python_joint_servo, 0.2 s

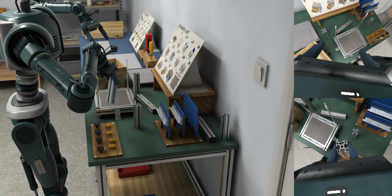R joints 52 49 -60 140 51 -82 42, 375 -97 1070, 44 35 -83, 62 -78 0, 30. L joints 77 108 -73 135 107 -51 -16, 353 321 1153, 49 -42 -76, -64 -77 1, 110. Torso joints 506. Base. Camera 239 -1580 1641, 17 90 -41, 98 -20 -2
right.servo_j([0.900, 0.860, -1.042, 2.452, 0.888, -1.431, 0.725])
right.gripper.move(0.030)
left.servo_j([1.350, 1.888, -1.271, 2.356, 1.873, -0.899, -0.279])
left.gripper.move(0.110)
torso.move(0.506)
base.move(0.000, 0.000, 0.000)

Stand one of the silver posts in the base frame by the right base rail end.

right.servo_j([0.981, 0.781, -1.006, 2.442, 1.106, -1.357, 0.498])
right.gripper.move(0.000)
left.servo_j([1.350, 1.889, -1.271, 2.356, 1.875, -0.898, -0.280])
